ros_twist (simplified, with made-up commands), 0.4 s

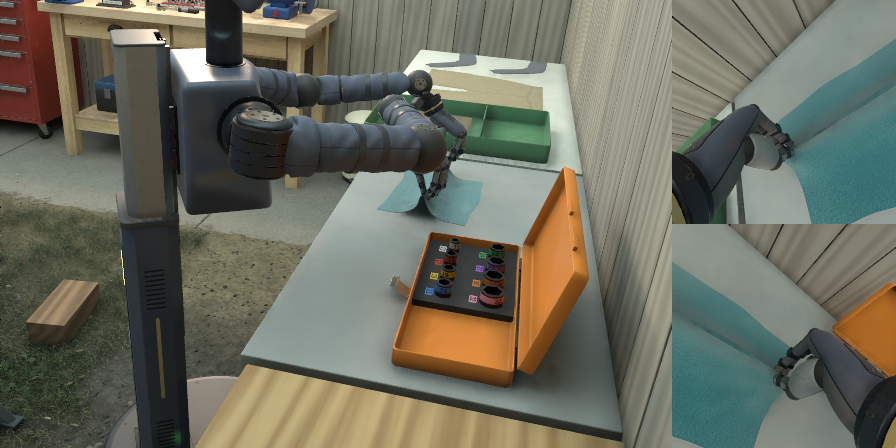R 559 56 61, 0 -1 -100, 79 -61 0, 0, tips 15 33 124, 21 47 125, 7 47 126, -13 47 122, -27 49 109. L 707 251 60, 0 -1 -100, -79 61 0, 0, tips 15 -39 124, 21 -50 126, 5 -48 125, -12 -47 122, -28 -49 109. Base. Camera -197 -1342 726, 31 84 -44, 95 -32 5

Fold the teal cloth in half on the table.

right_twist: {linear: {x: 0.033, y: -0.012, z: 0.154}, angular: {x: -0.01, y: -0.03, z: 0.06}}
right_gripper: {position: 0.000}
right_thumb: {thumb_x: 0.000, thumb_y: 0.000, thumb_z: 0.000}
right_index: {index_x: 0.000, index_y: 0.000, index_z: 0.000}
right_middle: {middle_x: 0.000, middle_y: 0.000, middle_z: 0.000}
right_ring: {ring_x: 0.000, ring_y: 0.000, ring_z: 0.000}
right_little: {little_x: 0.000, little_y: 0.000, little_z: 0.000}
left_twist: {linear: {x: 0.016, y: -0.010, z: 0.154}, angular: {x: -0.01, y: -0.03, z: 0.07}}
left_gripper: {position: 0.000}
left_thumb: {thumb_x: 0.000, thumb_y: 0.000, thumb_z: 0.000}
left_index: {index_x: 0.000, index_y: 0.000, index_z: 0.000}
left_middle: {middle_x: 0.000, middle_y: 0.000, middle_z: 0.000}
left_ring: {ring_x: 0.000, ring_y: 0.000, ring_z: 0.000}
left_little: {little_x: 0.000, little_y: 0.000, little_z: 0.000}
cmd_vel: {linear: {x: 0.000, y: 0.000}, angular: {z: 0.000}}
